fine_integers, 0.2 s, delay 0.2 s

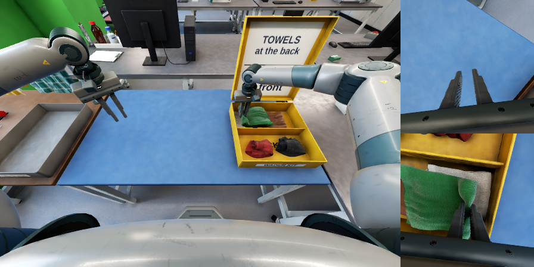R 682 -253 68, 0 -9 -100, 1 100 -9, 13. L 508 334 246, 0 0 -100, -61 79 0, 24. Base. Head 0 54. Camera 129 1 655, 58 0 -82, 0 -100 0
68192,-25289,6836,-175,-31343,1401,1306,50788,33367,24645,-10129,29708,9,2390,0,0,0,1,9487

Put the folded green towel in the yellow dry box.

68167,-24662,5841,-168,-31357,1642,705,50788,33375,24642,-10134,29718,-5,2390,0,6,-3,10,9485
